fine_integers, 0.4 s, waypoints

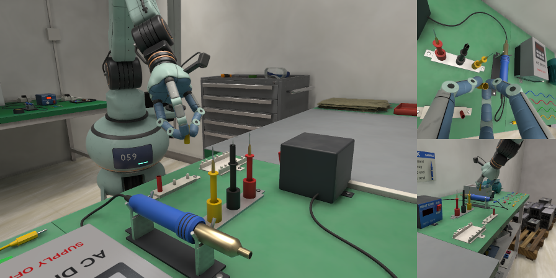R 587 56 162, 68 6 -73, 24 -96 14, 5, tips 0 -17 147, 5 3 146, -8 4 146. Base. Camera 1110 -83 288, -91 33 -26, 35 94 -3
58682,5589,16174,28495,4391,11328,549,0,-1738,14661,535,309,14594,-754,429,14636,0,0,0

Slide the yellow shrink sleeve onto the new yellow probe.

61272,5861,18374,29105,5414,11735,0,0,-1102,14423,-15,-59,14284,-254,-171,14236,-1,-2,0
